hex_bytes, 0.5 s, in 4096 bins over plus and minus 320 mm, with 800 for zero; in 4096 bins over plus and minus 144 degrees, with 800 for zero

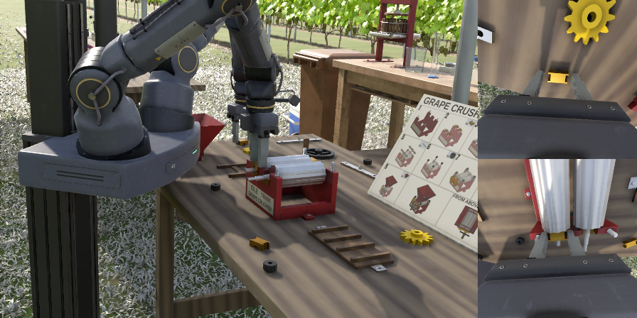R 62 403 1429, 1 100 0, 39 0 -92, 37. L 32 497 2022, 0 100 0, -77 0 -64, 54. Base. Camera 519, 1 27 96, 100 -4 0

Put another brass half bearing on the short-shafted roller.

7F97FF8008038037FF86B8027FF7FF7FE800800DF2800800800
